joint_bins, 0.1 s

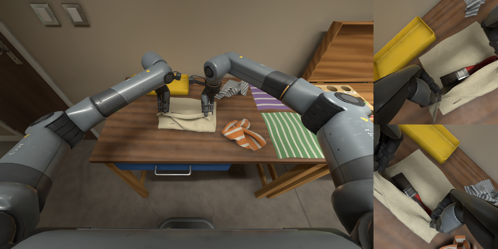R joints 68 42 -63 69 -105 83 -142, 584 -86 919, -52 0 -85, 85 0 -52, 0, tips 15 35 124, 24 48 124, 6 48 125, -13 48 121. L joints 58 37 -52 85 63 -93 51, 602 101 922, -53 -1 -85, -85 1 53, 0, tips 16 -39 124, 24 -50 125, 6 -46 124, -13 -48 121. Torso joints 667. Base. Head 0 52. Camera 126 0 1415, 62 0 -79, 0 -100 0

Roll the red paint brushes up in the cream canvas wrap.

129 125 128 120 129 129 124 0 128 128 128 128 128 128 128 128 128 128 128 128 131 125 128 121 130 128 125 0 128 128 128 128 128 128 128 128 128 128 128 128 128 128 128 128 128 128
